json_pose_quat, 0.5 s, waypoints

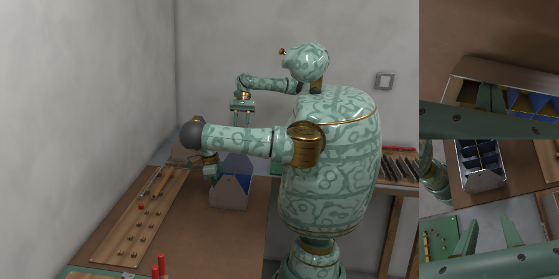R 402 -314 191, -9 47 -88, 99 17 -1, 38. L 390 22 43, -21 -4 -98, 16 -99 0, 0. Base. Camera -59 1295 786, 33 -87 -37, -93 -36 1
{"right": {"position": [0.402, -0.314, 0.191], "rotation": [0.190, -0.626, -0.741, -0.155], "gripper": 0.038}, "left": {"position": [0.390, 0.022, 0.043], "rotation": [0.011, 0.991, 0.082, -0.107], "gripper": 0.000}, "base": [0.000, 0.000, 0.000]}

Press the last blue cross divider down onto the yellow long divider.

{"right": {"position": [0.403, -0.314, 0.191]}, "left": {"position": [0.392, 0.023, 0.040], "gripper": 0.016}}
